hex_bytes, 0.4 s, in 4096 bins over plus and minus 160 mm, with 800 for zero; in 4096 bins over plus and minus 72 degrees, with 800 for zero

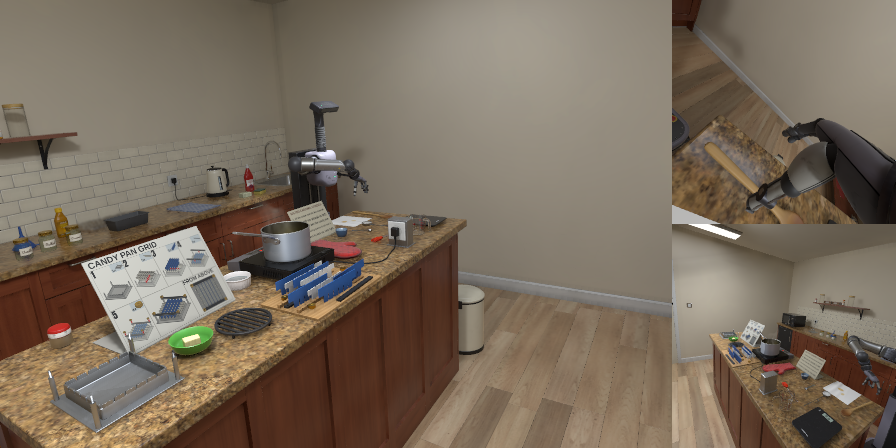R 104 526 2668, 1 100 0, 71 0 71, 81, tips 13 -9 104, 20 87 105, 5 88 105, -8 34 56. Base. Camera 657, -2 26 97, 100 8 0

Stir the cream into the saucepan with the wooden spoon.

80580AA9F7FD8067F270A8048D48057FF72C8047FF737800800800800800800800
